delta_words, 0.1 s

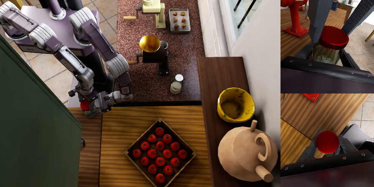R -308 1250 449, -17 97 -19, -76 -1 65, 73. L -320 1315 446, -91 35 -22, -23 -1 97, 79. Camera 1403, 0 92 38, 100 0 0

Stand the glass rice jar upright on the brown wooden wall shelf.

R away 1 cw 2 close 10 L right 0 tipaway 0 close 10
